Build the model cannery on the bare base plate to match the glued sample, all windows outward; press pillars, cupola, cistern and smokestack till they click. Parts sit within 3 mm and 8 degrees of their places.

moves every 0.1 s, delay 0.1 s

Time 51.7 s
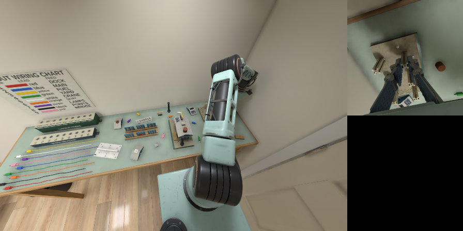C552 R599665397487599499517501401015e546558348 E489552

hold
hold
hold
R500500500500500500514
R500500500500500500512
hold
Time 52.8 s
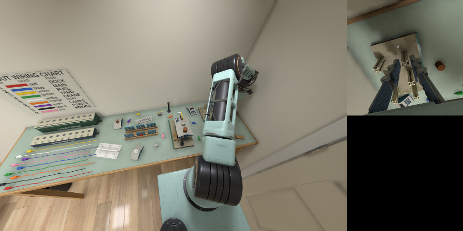C552 R599663397487599499517501401027e546558347 E489552

R502474490500501500514
R507483475500503499500
R512494460500505498500
R514504453500507497500e494480491
R514508452500508496500e495484492
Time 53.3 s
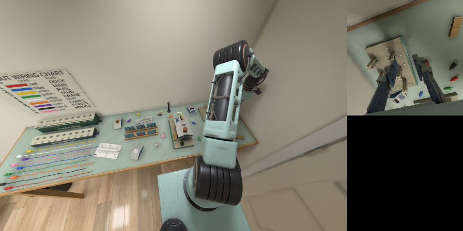C552 R603654384490599500511502401041e544546343 E489552

R514511451499509496500e498486492
R515511451499509496500e502489493
R514513452499509496500
R513515454499509496500
R513518456498507497500
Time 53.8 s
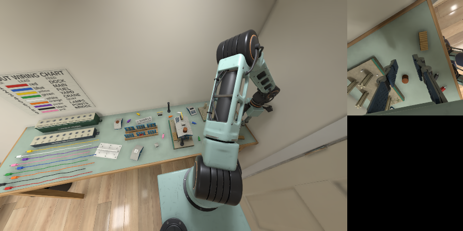C552 R610661357497600501494501400041e544538338 E489552

R511520462499505498500
R507521475499503499500
R503518489
R501510497
hold
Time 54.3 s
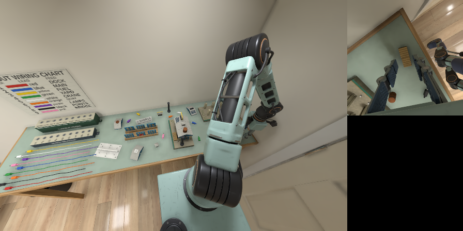C552 R614671343500600500488500401041e551539336 E489552

R500500500
hold
R500502501
R499509500
R499517500
R500518500
